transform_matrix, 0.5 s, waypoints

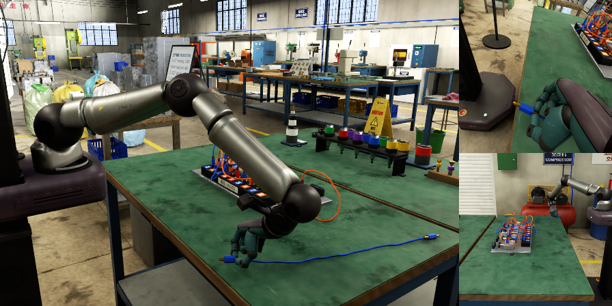R 339 -385 30, -39 11 -92, 28 96 0, 0, tips 18 35 106, 19 54 107, 7 44 66, -10 42 59, -21 41 54. Base. Camera -91 -1014 510, 53 80 -27, 84 -55 0
matrix: -0.879 0.280 -0.386 0.339 0.257 0.960 0.111 -0.385 0.402 -0.002 -0.916 0.030; gripper: 0.000; thumb: 0.018 0.035 0.106; index: 0.019 0.054 0.107; middle: 0.007 0.044 0.066; ring: -0.010 0.042 0.059; little: -0.021 0.041 0.054
base: 0.000 0.000 0.000

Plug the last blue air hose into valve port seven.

matrix: -0.878 0.280 -0.388 0.155 0.256 0.960 0.112 -0.381 0.403 -0.001 -0.915 0.070; thumb: 0.020 0.053 0.096; index: 0.022 0.039 0.097; middle: 0.007 0.045 0.062; ring: -0.010 0.043 0.056; little: -0.022 0.042 0.051
